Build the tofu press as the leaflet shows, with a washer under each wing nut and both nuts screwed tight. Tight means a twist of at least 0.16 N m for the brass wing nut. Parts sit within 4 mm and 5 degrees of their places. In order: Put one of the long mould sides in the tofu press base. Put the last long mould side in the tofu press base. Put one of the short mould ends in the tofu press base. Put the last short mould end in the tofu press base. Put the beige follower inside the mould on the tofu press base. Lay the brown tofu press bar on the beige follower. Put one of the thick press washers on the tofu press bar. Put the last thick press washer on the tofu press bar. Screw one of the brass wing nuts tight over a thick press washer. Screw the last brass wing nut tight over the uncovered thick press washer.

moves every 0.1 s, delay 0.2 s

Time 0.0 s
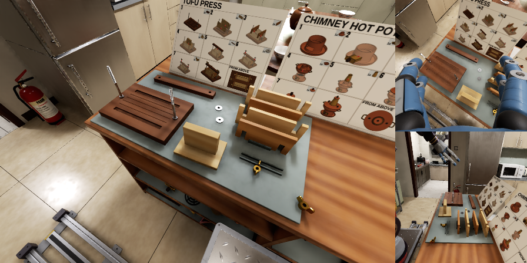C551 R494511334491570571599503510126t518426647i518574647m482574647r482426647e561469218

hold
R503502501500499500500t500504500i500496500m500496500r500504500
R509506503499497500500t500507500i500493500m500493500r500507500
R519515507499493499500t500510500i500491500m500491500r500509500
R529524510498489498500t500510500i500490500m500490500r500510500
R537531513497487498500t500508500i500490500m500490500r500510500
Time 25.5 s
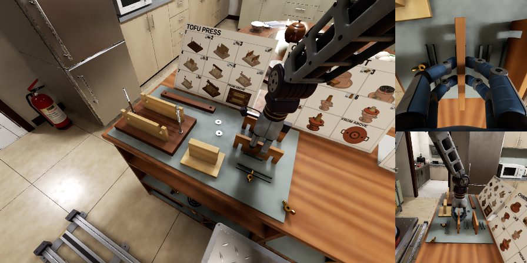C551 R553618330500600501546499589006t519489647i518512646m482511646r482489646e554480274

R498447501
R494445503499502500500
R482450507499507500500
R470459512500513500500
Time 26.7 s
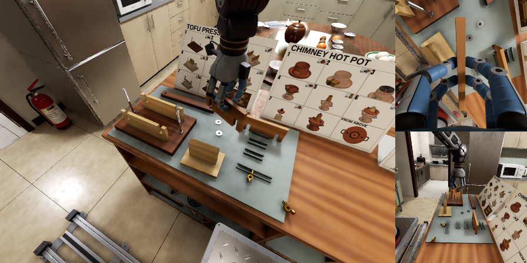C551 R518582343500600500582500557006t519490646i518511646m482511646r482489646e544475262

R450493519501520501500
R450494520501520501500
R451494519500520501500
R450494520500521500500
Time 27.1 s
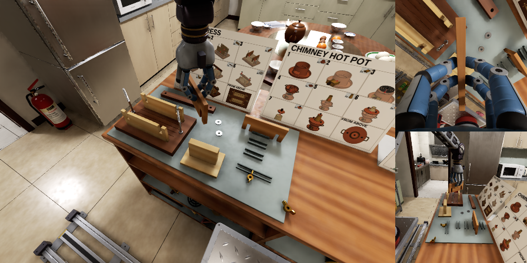C551 R498579351501600500595499532006t519490646i518511646m482511646r482489646e535480270

R450494520500521500500
R450494520500520500500
R451494520501520501500
R450493519501520501500
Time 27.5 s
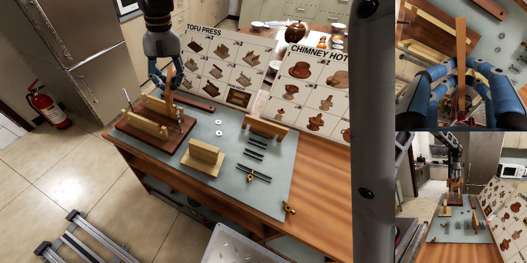C551 R477576359501600499600499503006t519490646i518511646m482511646r482489646e524488279

R450494519500520501500
R450496519500520500500
R452503519500519500500
R457514518500517500500
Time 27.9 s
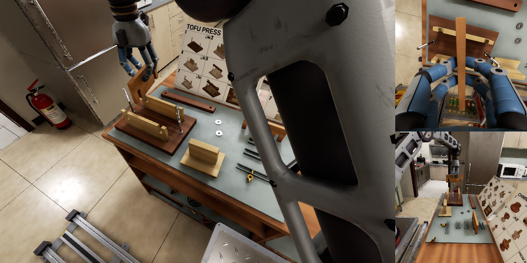C551 R453573367500600499596499471006t519490646i518511646m482511646r482489646e508504291

R472532512500512501500
R487544505
R497539501
R499527500501500500500
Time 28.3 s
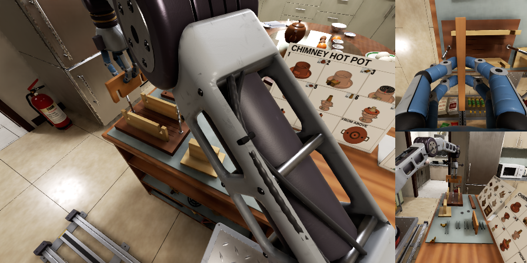C551 R441582372500600499589499455006t519490646i518511646m482511646r482489646e499518298

R500513500
R500505500
hold
hold
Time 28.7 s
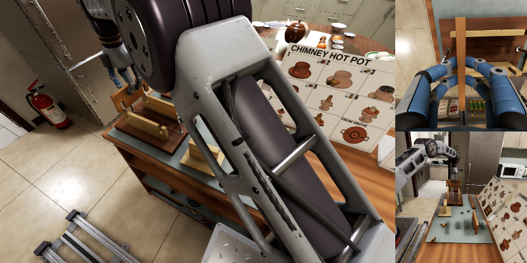C551 R441592372500600500589500454006t519490646i518511646m482511646r482489646e499520298

hold
R501502500
R501505500501499500500
R501507501501499499500
R500508500
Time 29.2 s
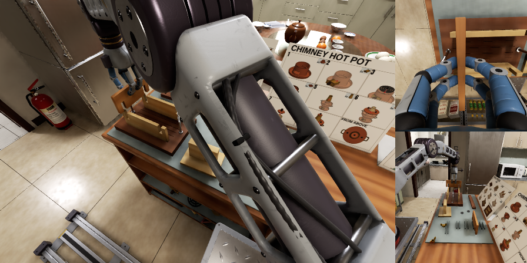C551 R441593372500600500589500454006t519490646i518511646m482511646r482489646e499519298

R500511500
R500512500
R500518500
R500522500
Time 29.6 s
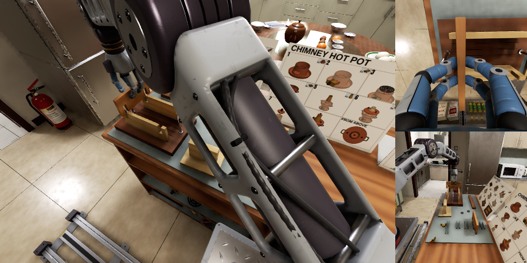C551 R441597372501600501589499455006t519490646i518511646m482511646r482489646e498520298

R500526500
R500526500
R501523500
R501519500
